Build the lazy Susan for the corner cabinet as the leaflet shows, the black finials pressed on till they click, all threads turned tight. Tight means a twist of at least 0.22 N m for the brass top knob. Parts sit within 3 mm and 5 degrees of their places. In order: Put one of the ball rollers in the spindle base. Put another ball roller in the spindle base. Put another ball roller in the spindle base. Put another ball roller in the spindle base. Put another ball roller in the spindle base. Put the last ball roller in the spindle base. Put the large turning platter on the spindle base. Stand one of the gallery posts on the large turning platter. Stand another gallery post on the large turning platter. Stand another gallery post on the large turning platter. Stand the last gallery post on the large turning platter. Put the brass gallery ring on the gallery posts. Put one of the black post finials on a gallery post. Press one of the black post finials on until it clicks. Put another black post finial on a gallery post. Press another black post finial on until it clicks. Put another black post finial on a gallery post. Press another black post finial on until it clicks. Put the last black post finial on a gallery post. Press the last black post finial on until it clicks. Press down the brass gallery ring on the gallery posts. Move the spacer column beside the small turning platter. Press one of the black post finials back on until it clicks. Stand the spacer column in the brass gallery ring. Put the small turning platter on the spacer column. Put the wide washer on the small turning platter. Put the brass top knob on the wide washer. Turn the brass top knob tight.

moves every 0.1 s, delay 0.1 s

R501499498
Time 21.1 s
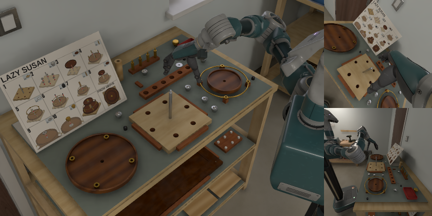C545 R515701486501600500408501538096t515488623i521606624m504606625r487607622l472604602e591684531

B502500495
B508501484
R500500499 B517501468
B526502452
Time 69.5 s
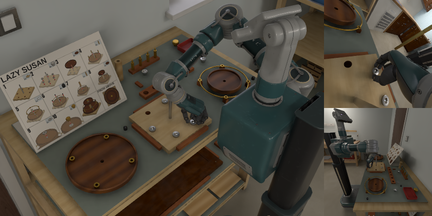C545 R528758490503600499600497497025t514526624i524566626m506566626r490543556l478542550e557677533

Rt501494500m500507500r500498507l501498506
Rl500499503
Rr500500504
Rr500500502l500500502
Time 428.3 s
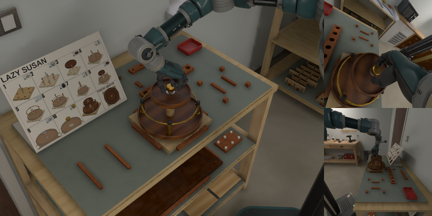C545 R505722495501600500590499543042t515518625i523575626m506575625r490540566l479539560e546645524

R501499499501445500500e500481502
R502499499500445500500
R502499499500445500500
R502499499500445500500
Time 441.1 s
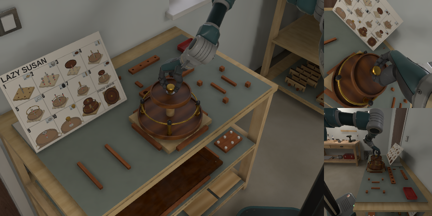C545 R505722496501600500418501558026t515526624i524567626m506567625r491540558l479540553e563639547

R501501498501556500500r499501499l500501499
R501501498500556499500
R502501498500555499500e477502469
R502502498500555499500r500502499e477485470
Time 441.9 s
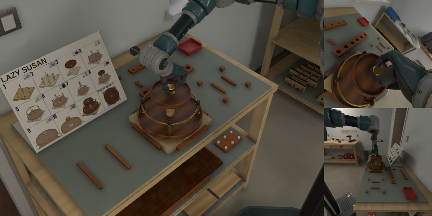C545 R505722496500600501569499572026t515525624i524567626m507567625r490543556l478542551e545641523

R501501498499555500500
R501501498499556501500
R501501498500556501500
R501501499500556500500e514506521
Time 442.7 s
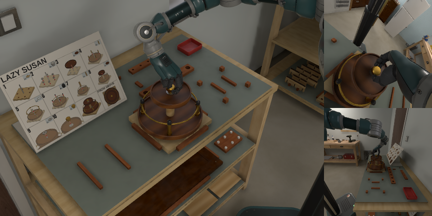C545 R505722495501600501570500428026t515525624i524567626m507566625r490543556l478542551e554647536

R501501500500556502500
R501500500500556502500
R501500500499554502500
R501500500499537502500
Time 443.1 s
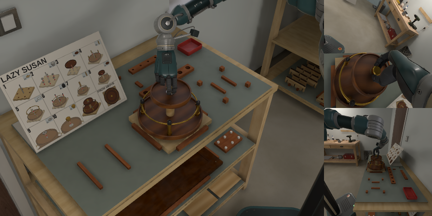C545 R505722495502600502496502400026t515525624i524567626m506566625r490543556l478542551e569646551

R501500500499516501500
hold
R501500499
Rt504516495i498491497m499493497
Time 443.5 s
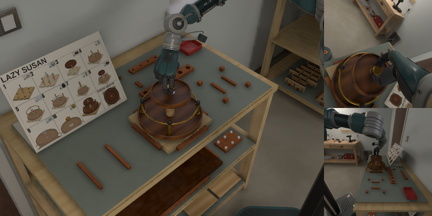C545 R505722495501600500473501404026t515525624i524567626m507566625r490543556l478542551e575645555

Rt501507499i499496499m500497499
Rt500499500i500501500m500501500
hold
Rt499498500i500501500m500502500
Rt500498500i500502500m500502500
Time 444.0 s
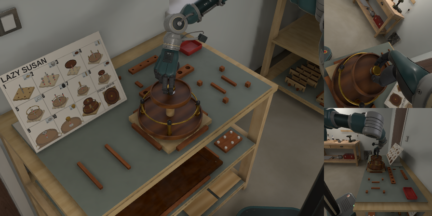C545 R505722495501600500473501404029t516524624i524569626m506568625r490543556l478542551e575645556

Rt500495500i500505500m500505500
Rt500495500i500508500m500506500r500499502l500500503
Ri500505500r500498506l500499504
Rr500498504l501498506
Rm500501500r500497504l500499503
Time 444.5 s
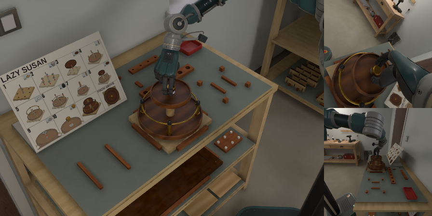C545 R506722496501600500473501404040t515519624i524575626m506574625r490542557l478542552e575645556

R501499499500492500500r500499505
R501499499501480500500l500500502
R501500498501465500500
R500500498500453500500r500500502
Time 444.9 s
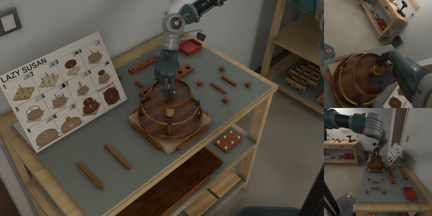C545 R506722496501600500481501402043t515518624i524576626m506575625r490540563l478540556e573645554

R500500498500446499500r500500501
R501500497500444499500l500499501
R502499497500444500500
R502499498501445500500
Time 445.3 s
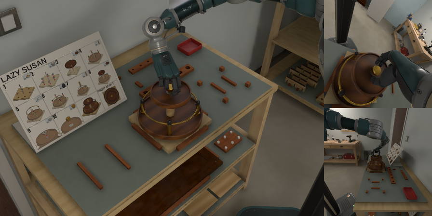C545 R505722495501600500556500417043t515518624i524576626m506575625r490540566l478540559e559649541

R502499499501445500500l501500501
R501499499501444499500
R501499500501444499500
R501499499501444500500e486489480
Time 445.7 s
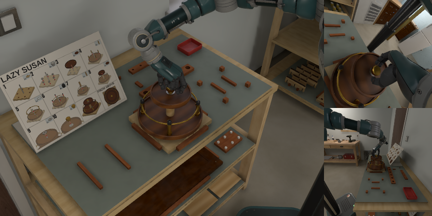C545 R505722495501600500599499483043t515518624i524576626m506575625r490540566l479539560e549648528

R501500499501444500500
R501499499501444501500
R501499500501445501500
R501499500501445500500
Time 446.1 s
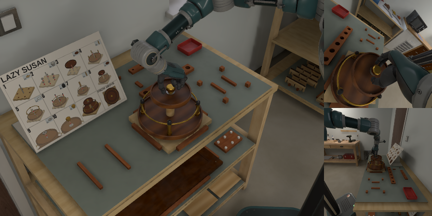C545 R505722495501600500586499552043t515518624i524576626m506575625r490540566l479539560e545643523

R501499499501445500500
R502499499500445500500
R502499499500445500500
R502499499500445500500e514482522
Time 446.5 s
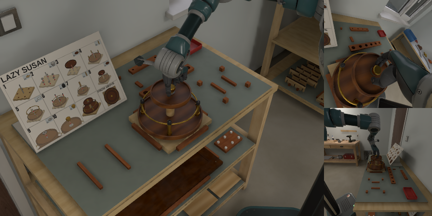C545 R505722496501600501512499599043t515518624i524576626m506575625r490540566l479539560e547637527

R501499499500445500500
R501499499500445500500
R502499499500445500500e532497535
R502499499500446500500e540506540
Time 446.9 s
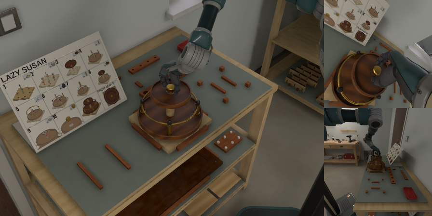C545 R505722496501600501436500577043t515518624i524576626m506575625r490540566l479539560e554630538

R501499500500446501500e545511540
R501498501499445501500e544507533
R501499500499448500500
R500499500499452500500
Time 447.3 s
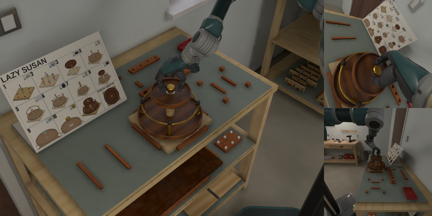C545 R506722496501600501402501518043t515518624i524576626m506575625r490540566l479539560e571633553

R498499499499462501500e502477500
R498498500499481501500
R499498500
hold
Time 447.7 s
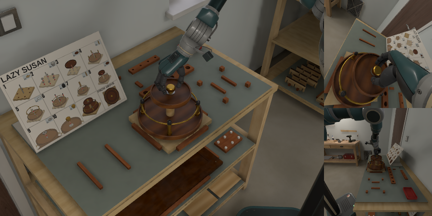C545 R506722496501600501410501456043t515518624i524576626m506575625r490540566l479539560e574626555

hold
hold
Rt500502500i500496499m500498500
Rt500505500i500494499m500495500
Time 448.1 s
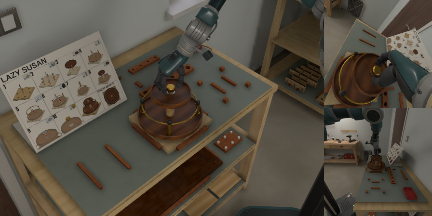C545 R506722496501600501410501456043t515518624i524576626m506575625r490540566l479539560e574625555

Ri500494500
Rt500504500i500496500m500495500
Rt500504500i500496500m500495500
Ri500495500m500495500
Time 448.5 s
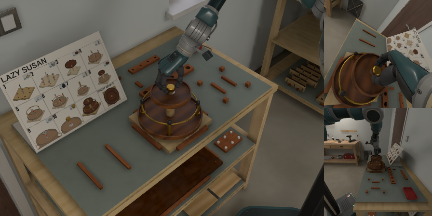C545 R506722496501600501410501456032t515522624i524570625m506570625r490540566l479539560e574626555

Rt500504500m500501500
Ri499499499m500498499
Rt501513497i499495498m500493497r500500498l500500498
Rt501518495i499492498m500490497r500500497
R501500499500501500500i499491498l501500497
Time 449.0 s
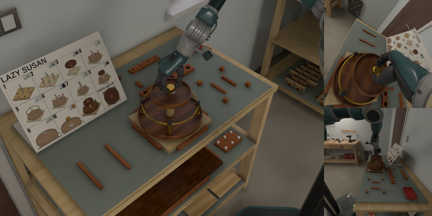C545 R506722496501600501410501456027t515526624i524568625m506568625r490540565l479539559e574626555

R501500498500509500500i499490498m499490497r500500497l501500497e506515505
R502500498500521500500r500500497e509529508
R502500500500535500500t502518495m499490497r500500497l500500498
R501500500501546500500t504521494i498490497m500488496r500500497l500500498
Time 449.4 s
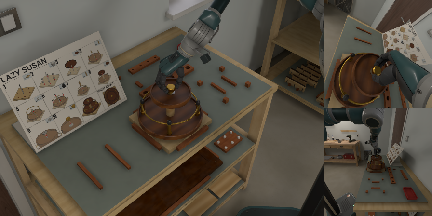C545 R506722496501600500403502475026t514526624i524567625m506568625r490540562l479539556e576631557

R501500499501551501500t503523493i498488497m500487496l500500498
R501500498501552501500t503524492i497487496m500488495r500501497l500501498e469512478
R501501499500552500500l500501498
R501501499500552500500l500501498
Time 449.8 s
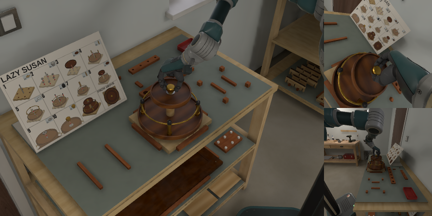C545 R506722496500600500411500547025t515527624i524567625m506567625r491540558l479540553e568639551

R501501499501552499500r499501499
R501501499501552499500e472512469
R501501498500552499500
R502501498500551499500r500501499l500501499e480509473
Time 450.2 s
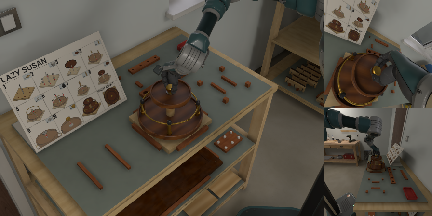C545 R505722496500600500459500591025t515526624i524566625m506566625r490541557l479541552e556645539

R502502498500551499500e479496472
R502502498501551499500e478482471
R502501498500552500500m500489496r500502499e480482473
R501501498500552500500
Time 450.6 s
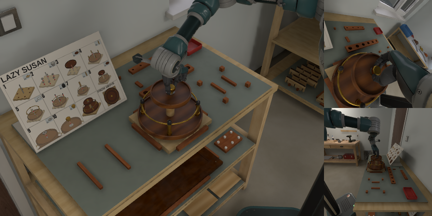C545 R505722496501600501540499592025t516527624i524567625m506566625r490542556l478542551e547643527

R501501498499552500500
R501501498499552500500
R501502498499552500500
R502502498500552500500e505509506
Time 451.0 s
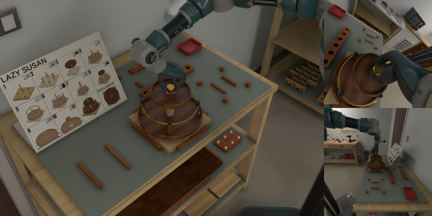C545 R505722496501600501588499548025t516527624i524567625m506567625r490543556l478542551e545644523

R502501498500552501500
R501501498499550501500
R501501498499533500500
R501501498499514500500
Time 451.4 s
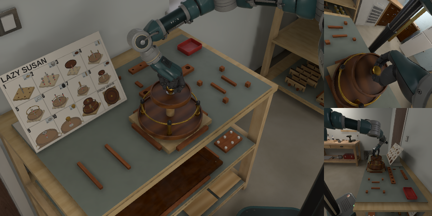C545 R505722496501600501595499469025t515526624i524566625m506566625r490543556l478542551e549647528

hold
hold
R501501498500508501500
R501501499500517501500t505533487i498485495m500485494
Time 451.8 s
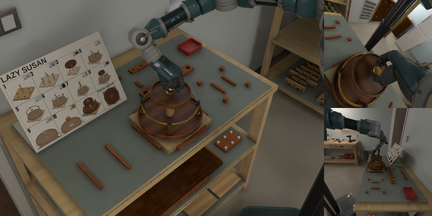C545 R505722496502600501593499463025t514526624i524566625m506566625r490543556l478542551e550648530

R501501499499521501500t506535486i497484494m500484493
R501500499499521501500i497484494
R501500498500521501500t509535486
R500500498500520501500
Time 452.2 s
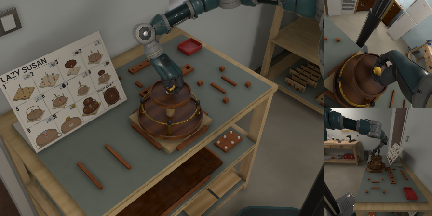C545 R506722496502600501579500438024t510527624i524565625m507567625r490543556l478542551e553649535

R500500498499513501500t512535486m499483493
hold
hold
R500500498500509501500t514535486m498482493
